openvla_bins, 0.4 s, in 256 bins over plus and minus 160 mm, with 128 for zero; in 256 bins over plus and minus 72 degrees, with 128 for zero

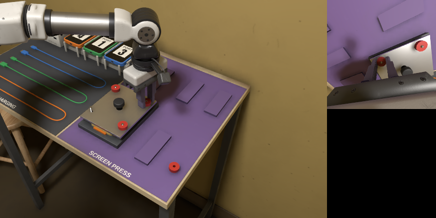R -47 -24 843, -3 72 70, -69 49 -53, 24. Base. Camera 1471, 3 -72 -69

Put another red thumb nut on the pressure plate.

128 128 128 126 192 190 34 128 128 128
